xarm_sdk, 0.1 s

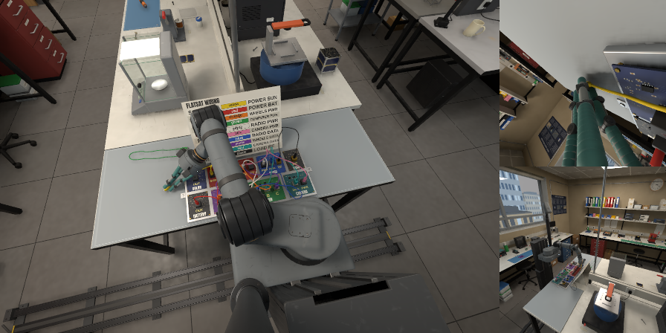R 392 459 886, -30 78 -55, 19 -51 -84, 16. Base. Camera 3 158 1709, 46 -8 -89, -17 -98 0
arm.set_servo_cartesian([391.7, 458.7, 886.4, -123.1, 0.5, 20.9])
arm.set_gripper_position(104)
base.move(0.0, 0.0, 0.0)

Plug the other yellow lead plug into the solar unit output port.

arm.set_servo_cartesian([392.7, 458.6, 916.4, -124.2, 0.6, 20.9])
arm.set_gripper_position(63)
